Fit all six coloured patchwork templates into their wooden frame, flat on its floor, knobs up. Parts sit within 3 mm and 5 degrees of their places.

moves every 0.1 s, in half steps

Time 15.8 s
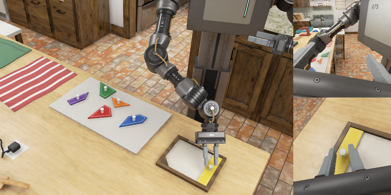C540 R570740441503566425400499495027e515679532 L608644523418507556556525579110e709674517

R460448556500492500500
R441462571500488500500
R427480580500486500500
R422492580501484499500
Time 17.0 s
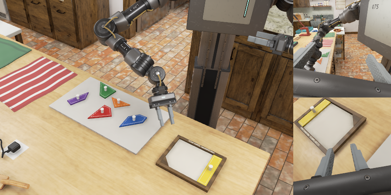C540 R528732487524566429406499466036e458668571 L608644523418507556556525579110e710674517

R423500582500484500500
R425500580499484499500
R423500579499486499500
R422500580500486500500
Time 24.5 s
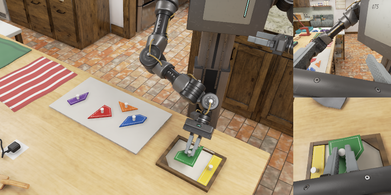C540 R549734444464566434412500548014e516681533 L608644523418507556556525579110e709674517

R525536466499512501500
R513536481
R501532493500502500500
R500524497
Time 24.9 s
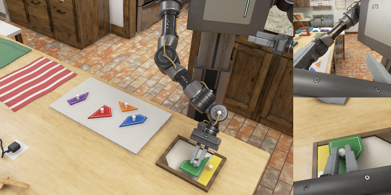C540 R553740439459565436415500553014e528680530 L608644523418507556556525579110e709674517

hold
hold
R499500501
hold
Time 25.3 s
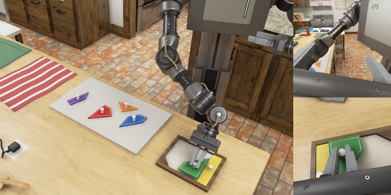C540 R553742439459566436415500553014e529680530 L608644523418507556556525579110e709674517

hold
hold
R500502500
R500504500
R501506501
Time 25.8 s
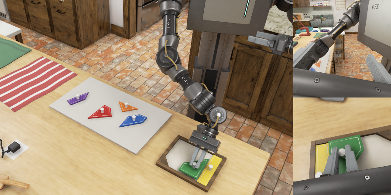C540 R553743439459565436416500553014e529680530 L608644523418507556556525579110e709674517

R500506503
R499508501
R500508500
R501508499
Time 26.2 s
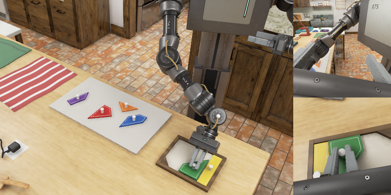C540 R553744439460566436415500553014e530681530 L608644523418507556556525579110e709674517

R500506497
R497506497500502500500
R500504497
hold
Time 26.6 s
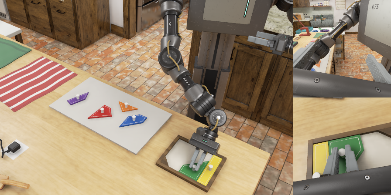C540 R553746438459566437416500554014e532681530 L608644523418507556556525579110e709674517

R500500500
hold
hold
R500500500500500500513
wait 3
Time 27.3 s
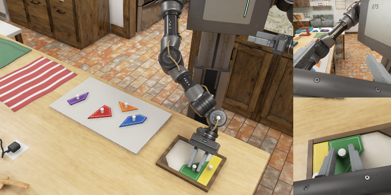C540 R553746438459566437416500554027e532681530 L608644523418507556556525579110e709674517

hold
hold
R500490503
R503476506
R500460514
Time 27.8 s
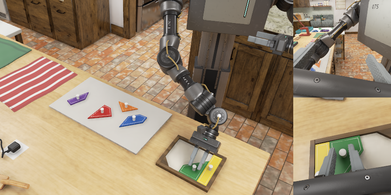C540 R554743439459566437416500554027e530680530 L608644523418507556556525579110e709674517

R493446527500498500500
R472446543500494500509
R446454559500488500500
R424472569500486500500
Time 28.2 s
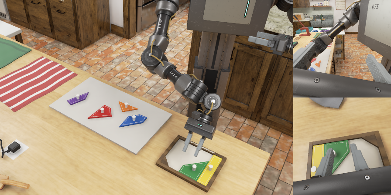C540 R547732449463566434413500549036e514683534 L609644523418507556556525579110e710674517

R416488572500484500500
R412498570500484500500
R413502569500484500500
R412502570500484500500e386486574
